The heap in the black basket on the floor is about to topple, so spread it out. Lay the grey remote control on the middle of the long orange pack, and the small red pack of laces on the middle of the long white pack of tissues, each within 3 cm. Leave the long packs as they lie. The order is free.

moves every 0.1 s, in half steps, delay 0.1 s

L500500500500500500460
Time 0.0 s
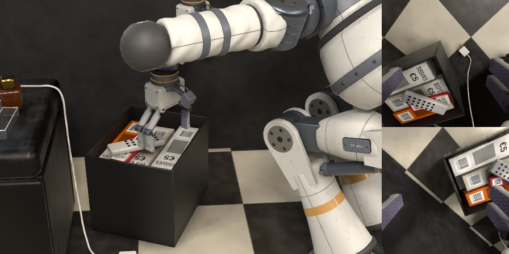C529 R499664652500600500433500426120e560588674 L482682570500600500433500426120e477601507

R508500509 L498502510500494500460
R521500524 L495502524500484500460e486500526
R538500542 L491504541500474500500e478502541
R547500552 L489506550500466500460e473496554
R546500550 L488508559500462500477e471492564
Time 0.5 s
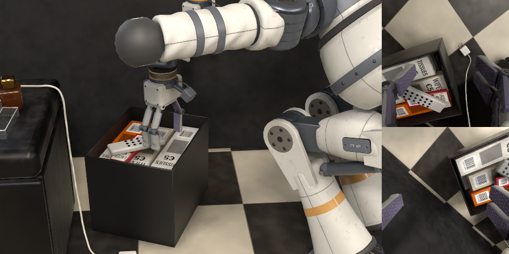C529 R504664657500600500433500426120e564587678 L481683576500600500443500418080e474601512

R538502542 L487508560501460501500
R524498527 L488506562501460501500
L488506562501460501500
L488508559501460499500
L487508560503460500500
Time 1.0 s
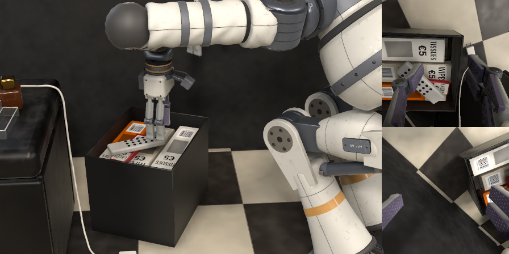C529 R511664665500600500433500426120e572586685 L478685591500600499475499403068e468600529

L487508560501462501500
L488508559501462501500
R500502500 L488510559501460501500
L487514557501460501500
L487518557501462501500
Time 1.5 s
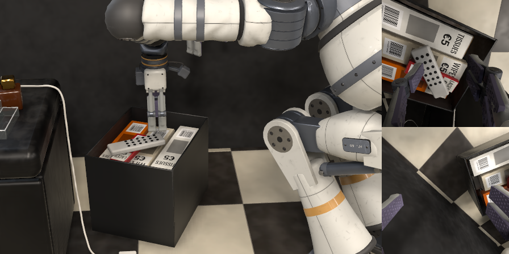C529 R511664665500600500433500426120e572586685 L475688606500600499510499400068e466601545

L489524553503462500500
L491526543503466500500
L491524532501472501500
L495516521501482501500
hold
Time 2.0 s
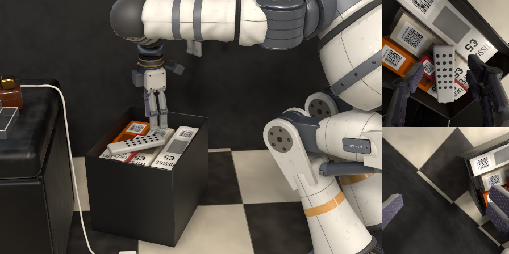C529 R511664665500600500433500426120e572586685 L472693617500600500538500407068e467605557

hold
hold
L499522499
L499544496
R500500500 L499556496
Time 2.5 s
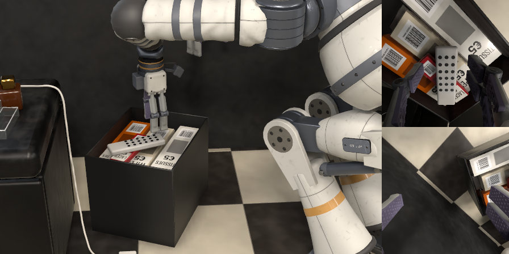C529 R511664665500600500433500426120e572586685 L472696618500600500539500408068e467606558

L500550497500500500472
L500540500
L499530499
L500518500
hold
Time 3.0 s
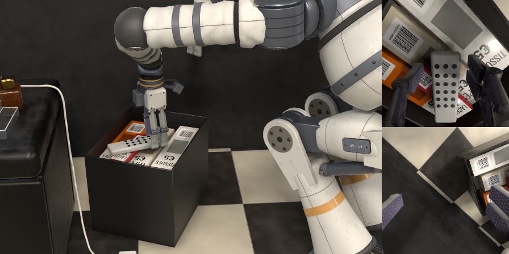C529 R511664665500600500433500426120e572586685 L471707617500600500539500408066e468612560

hold
hold
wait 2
L500480500500498500500
L497460503500492500500
L491450514500480500500
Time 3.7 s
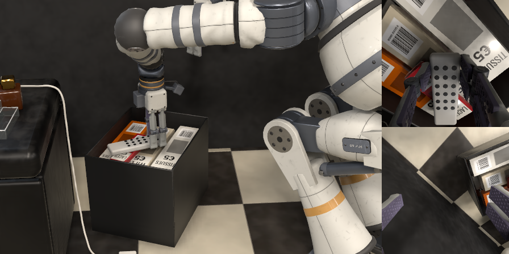C529 R511664665500600500433500426120e572586685 L472706617500600500540500408044e468612560

L483456529500470500500
L475470544500464500500
L469486552500462500500
L467498556499462501500
L467500559500462503500
